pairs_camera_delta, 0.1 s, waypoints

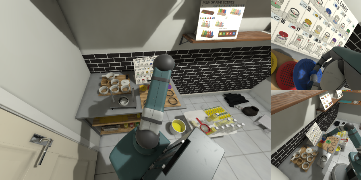R 221 -65 1010, 2 61 79, 29 -76 58, 1, tips 18 34 107, 20 55 109, 7 45 63. Base. Head -39 49. Camera 1598, 0 -66 -75

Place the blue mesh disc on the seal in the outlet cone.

position x=-70 y=+1 z=-37 rotation rx=-1.4 ry=-4.2 rz=-4.1 grip=-1 thumb thumb_x=+0 thumb_y=+5 thumb_z=-3 index index_x=+1 index_y=-8 index_z=-5 middle middle_x=+0 middle_y=+0 middle_z=+1 | base forward=+1 left=+0 turn_left=+0.0 | head pan=+0.5 tilt=+0.1
